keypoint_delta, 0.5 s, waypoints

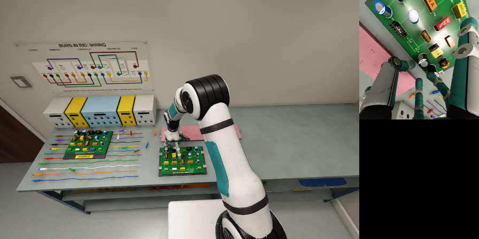R -36 835 538, 0 100 0, -100 0 -3, 36, tips 0 -26 146, 110 -36 132, 15 21 146, -15 21 147, -112 -36 130. Base. Camera 921, 0 75 66, 100 0 0

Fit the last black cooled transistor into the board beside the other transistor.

R490494634489500499513500499t500503500i504499497m497497500r502496500l499500498 B500500500
